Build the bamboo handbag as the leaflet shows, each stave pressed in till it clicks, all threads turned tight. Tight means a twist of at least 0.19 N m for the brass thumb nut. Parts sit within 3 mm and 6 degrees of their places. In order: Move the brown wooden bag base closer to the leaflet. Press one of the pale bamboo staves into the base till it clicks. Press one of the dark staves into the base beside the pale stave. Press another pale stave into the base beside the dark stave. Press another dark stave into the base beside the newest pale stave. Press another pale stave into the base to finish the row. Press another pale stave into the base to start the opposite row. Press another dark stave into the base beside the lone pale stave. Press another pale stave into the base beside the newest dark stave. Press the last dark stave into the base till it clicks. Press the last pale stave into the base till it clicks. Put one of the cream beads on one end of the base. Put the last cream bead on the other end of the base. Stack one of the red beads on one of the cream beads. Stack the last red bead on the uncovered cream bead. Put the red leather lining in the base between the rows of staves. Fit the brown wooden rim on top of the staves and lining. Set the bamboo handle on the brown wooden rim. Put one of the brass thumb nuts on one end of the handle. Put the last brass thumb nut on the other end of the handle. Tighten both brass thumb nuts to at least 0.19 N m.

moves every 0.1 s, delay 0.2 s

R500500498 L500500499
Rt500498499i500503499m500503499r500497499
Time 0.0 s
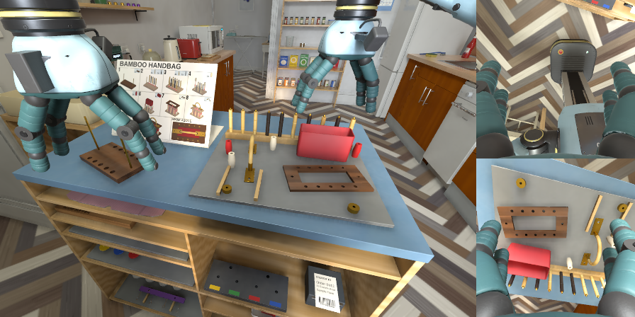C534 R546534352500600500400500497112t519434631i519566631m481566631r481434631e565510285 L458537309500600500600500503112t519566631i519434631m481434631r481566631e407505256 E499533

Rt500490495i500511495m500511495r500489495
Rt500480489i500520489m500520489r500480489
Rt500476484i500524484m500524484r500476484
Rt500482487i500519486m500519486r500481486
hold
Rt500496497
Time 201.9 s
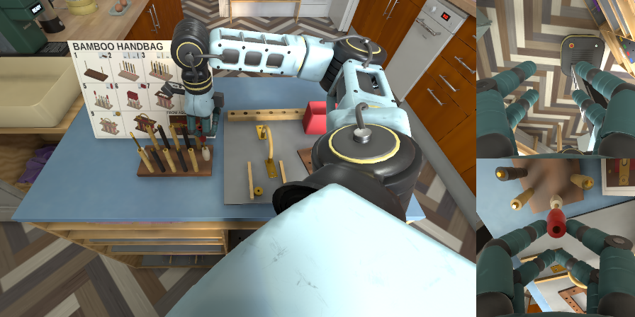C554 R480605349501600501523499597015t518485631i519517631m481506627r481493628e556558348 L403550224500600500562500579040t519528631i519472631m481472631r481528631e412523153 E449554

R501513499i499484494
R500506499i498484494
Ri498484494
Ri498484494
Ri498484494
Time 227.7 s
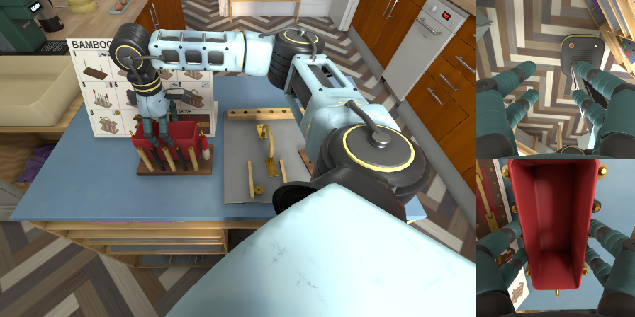C554 R452607350500600500502500400062t518460631i519539631m481539631r481461631e529557351 L403548224500600500562500579040t519528631i519472631m481472631r481528631e413522153 E449554

R501507499
hold
hold
hold
R501499500t500506500i500490499m500490499r500510499
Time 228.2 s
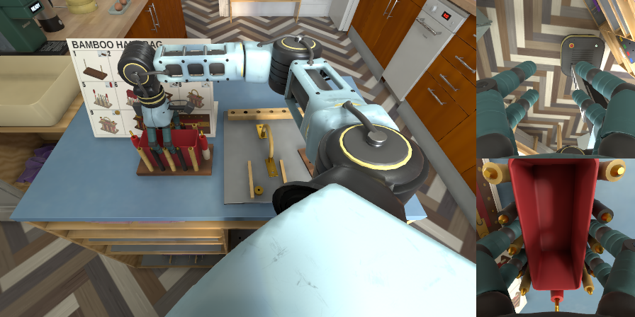C554 R452614350500600500502500400062t518460631i519539631m481539631r481461631e529559350 L403548224500600500562500579040t519528631i519472631m481472631r481528631e413522153 E449554

R501498500t500499500i500499500m500501500r500501500
R501497500t500498500i500502500m500502500r500498500
Rt500496500i500504500m500504500r500496500
Rt500490500i500510500m500510500r500490500
R501497499t500479500i500522500m500521500r500478500
R501490499t500475497i500529496m500528496r500472496
R501480499t500480496i500522496m500521496r500478496
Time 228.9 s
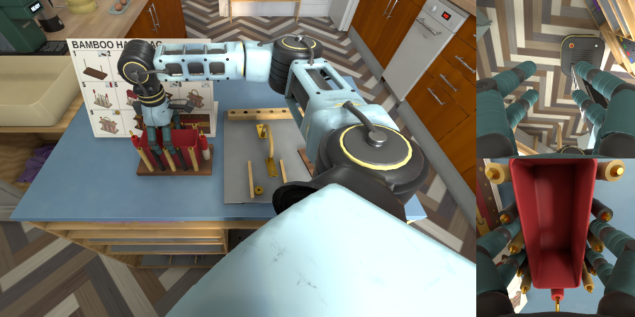C554 R452613350500600500502500400078t518452631i519546631m481547631r481453631e529559351 L403548224500600500562500579040t519528631i519472631m481472631r481528631e413522153 E449554

R504466501
R510457504t500496499
R529460513
R549472522m500501500
R564489532
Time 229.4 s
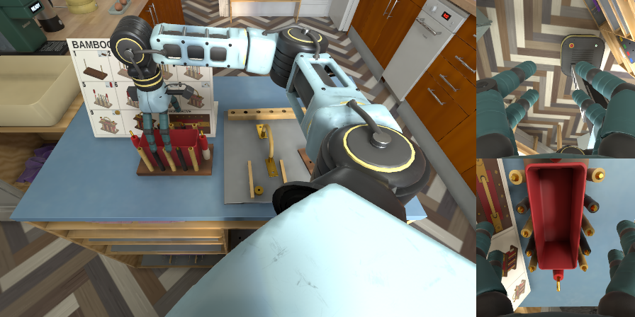C554 R454601351500600500502500400112t518428628i519572628m481571628r481428628e530555351 L403549224500600500562500579040t519528631i519472631m481472631r481528631e413522153 E449554

R570501537
R570509542
R567511545
R563512550
R559511554
